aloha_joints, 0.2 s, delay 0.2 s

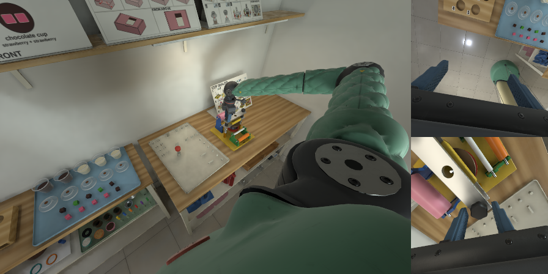R joints 81 82 -102 104 -97 70 -41, 627 -626 207, 0 -1 -100, -90 44 0, 44. L joints -7 109 13 104 109 -90 18, 625 634 594, 0 0 -100, 0 -100 0, 110. Torso joints 851. Base. Head -38 47. Camera 123 -49 830, 54 -42 -73, -61 -79 0
[-0.129, 1.898, 0.219, 1.821, 1.904, -1.562, 0.306, 1.00, 1.414, 1.437, -1.785, 1.817, -1.695, 1.214, -0.707, 0.40, 0.851, 0.000, 0.000, 0.000, -0.656, 0.819]

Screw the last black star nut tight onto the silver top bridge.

[-0.130, 1.898, 0.218, 1.822, 1.904, -1.562, 0.306, 1.00, 1.439, 1.434, -1.813, 1.814, -1.686, 1.214, -1.611, 0.40, 0.851, 0.000, 0.000, 0.000, -0.654, 0.818]
